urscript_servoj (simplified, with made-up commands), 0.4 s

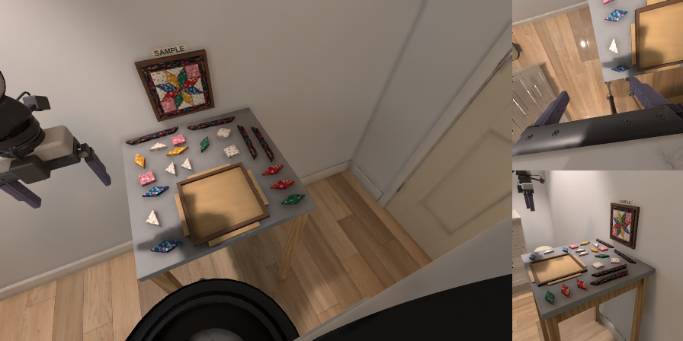R joints -84 99 70 115 73 103 145, 617 178 261, 0 0 -100, 0 -100 0, 110. Torso joints 660. Base. Head -25 51. Camera 240 -32 627, 58 -26 -77, -42 -91 0
servoj([-1.4634, 1.7355, 1.2304, 2.0025, 1.2717, 1.8032, 2.5389])
rq_move(0)
set_torso([0.660])
set_base([0.000, 0.000, 0.0000])
set_head([-0.4310, 0.8833])

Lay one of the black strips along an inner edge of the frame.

servoj([-1.4666, 1.7343, 1.2294, 2.0023, 1.2716, 1.8035, 2.5421])
set_base([0.040, -0.053, -0.0146])
